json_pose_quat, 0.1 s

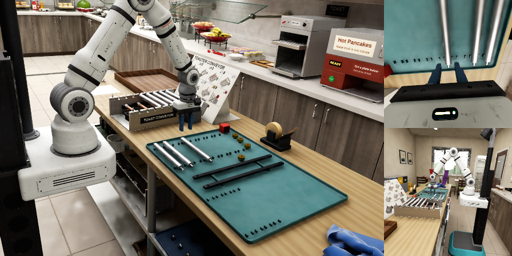R 524 51 82, 0 0 -100, -100 -3 0, 32. Base. Camera -152 -1054 635, 50 77 -39, 85 -52 6
{"arm": {"position": [0.524, 0.051, 0.082], "rotation": [0.002, -0.716, 0.698, 0.001], "gripper": 0.032}, "base": [0.000, 0.000, 0.000]}

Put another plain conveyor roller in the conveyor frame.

{"arm": {"position": [0.524, 0.043, 0.080], "rotation": [0.001, -0.716, 0.698, -0.002]}}
